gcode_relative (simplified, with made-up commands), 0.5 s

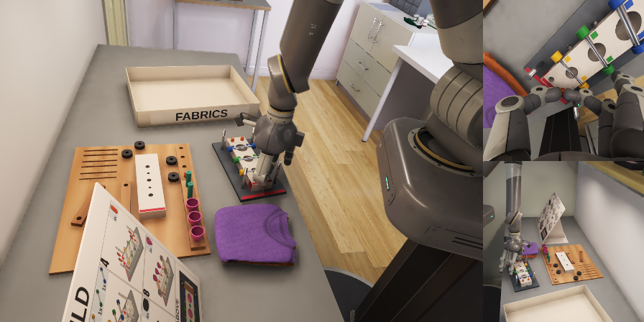R 378 -72 42, -2 0 -100, -18 -98 0, 3, tips 0 -15 158, 30 95 176, 0 11 160, -30 96 176. Camera 367 574 588, 10 -77 -62, -96 -23 14

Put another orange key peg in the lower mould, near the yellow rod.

G91 G1 X0.0 Y0.0 Z-0.4 A0.0 B0.0 C0.0 S12.3
M100 (thumb) 0.0 -4.1 0.1
M100 (index) 0.0 12.6 -6.6
M100 (middle) 0.0 5.4 -0.1
M100 (ring) 0.0 13.4 -7.2
